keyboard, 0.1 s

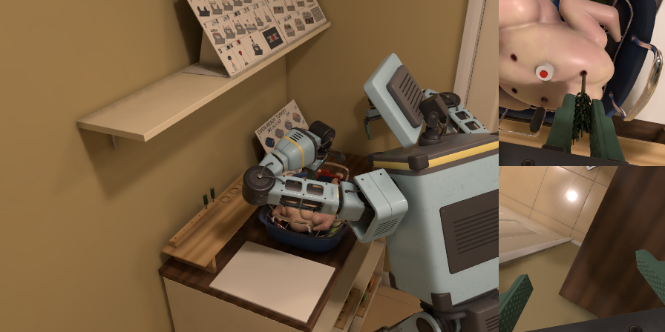R 535 871 1764, 19 96 -22, -98 16 -15, 110. L 164 848 1352, -17 98 9, -50 -1 -86, 16. Base. Camera 1097, -3 49 87, 100 7 0

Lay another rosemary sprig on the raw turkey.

L> a1 f4 w1 x2
